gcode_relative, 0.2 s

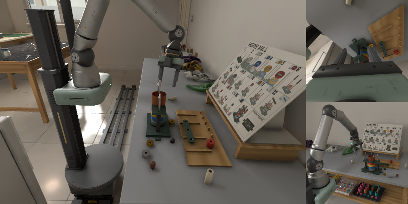R 478 -142 947, -15 -26 -95, 88 -48 0, 65. Base. Camera 398 -891 1240, 2 88 -47, 100 0 3

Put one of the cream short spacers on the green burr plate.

G91 G1 X16.8 Y35.2 Z-21.9 A-5.7 B3.0 C-7.6 S36.0
